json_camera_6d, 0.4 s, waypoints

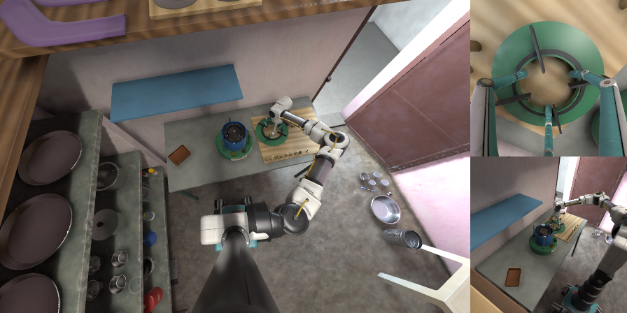R 281 -197 1187, -1 36 93, -96 25 -11, 101, tips 0 -58 201, 49 28 201, -49 28 201. Base. Camera 1077, 0 -36 -93
{"arm": {"position": [0.281, -0.197, 1.187], "rotation": [0.275, 0.897, -0.347, -0.961, 0.254, -0.107], "gripper": 0.101, "thumb": [0.000, -0.058, 0.201], "index": [0.049, 0.028, 0.201], "middle": [-0.049, 0.028, 0.201]}, "base": [0.000, 0.000, 0.000]}

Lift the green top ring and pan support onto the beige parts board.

{"arm": {"position": [0.282, -0.202, 1.175], "rotation": [0.267, 0.900, -0.344, -0.964, 0.254, -0.085], "gripper": 0.092, "thumb": [0.000, -0.052, 0.200], "index": [0.045, 0.026, 0.200], "middle": [-0.046, 0.026, 0.199]}, "base": [0.000, 0.000, 0.000]}
